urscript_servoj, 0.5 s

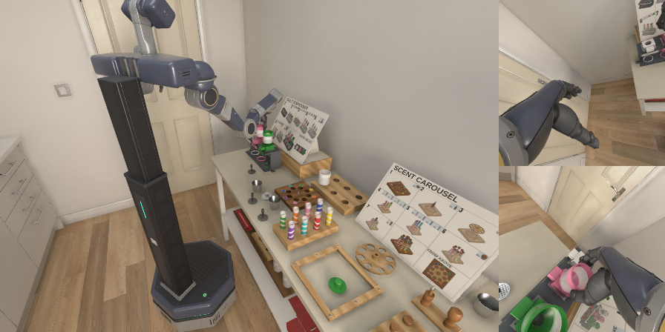R joints 5 51 -7 51 40 -91 -69, 606 -118 227, -2 -2 -100, 28 96 -2, 51, tips 15 14 124, 24 80 125, 6 80 125, -10 40 63, -21 39 57. L joints -95 -66 142 122 77 -111 16, 352 368 465, 0 0 -100, -100 0 0, 96, tips 15 12 123, 21 -106 124, 4 -106 125, -13 -107 122, -28 -104 102. Torso joints 741. Base. Camera -565 -930 803, 68 53 -51, 60 -80 -4
servoj([0.0871, 0.8899, -0.1180, 0.8932, 0.6894, -1.5802, -1.2109]) # right
rq_move(120) # right
set_thumb([0.015, 0.014, 0.124]) # right
set_index([0.024, 0.080, 0.125]) # right
set_middle([0.006, 0.080, 0.125]) # right
set_ring([-0.010, 0.040, 0.063]) # right
set_little([-0.021, 0.039, 0.057]) # right
servoj([-1.6634, -1.1601, 2.4770, 2.1216, 1.3388, -1.9333, 0.2827]) # left
rq_move(0) # left
set_thumb([0.015, 0.012, 0.123]) # left
set_index([0.021, -0.106, 0.124]) # left
set_middle([0.004, -0.106, 0.125]) # left
set_ring([-0.013, -0.107, 0.122]) # left
set_little([-0.028, -0.104, 0.102]) # left
set_torso([0.741])
set_base([0.000, 0.000, 0.0000])

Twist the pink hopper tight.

servoj([-0.0610, 0.6068, -0.0979, 1.3593, 0.1028, -1.3333, -0.0979]) # right
rq_move(160) # right
set_thumb([0.016, 0.036, 0.120]) # right
set_index([0.023, 0.068, 0.124]) # right
set_middle([0.006, 0.068, 0.122]) # right
set_ring([-0.010, 0.041, 0.058]) # right
set_little([-0.021, 0.039, 0.053]) # right
servoj([-1.6646, -1.1601, 2.4753, 2.1200, 1.3365, -1.9321, 0.2821]) # left
set_base([0.000, 0.000, -0.0002])
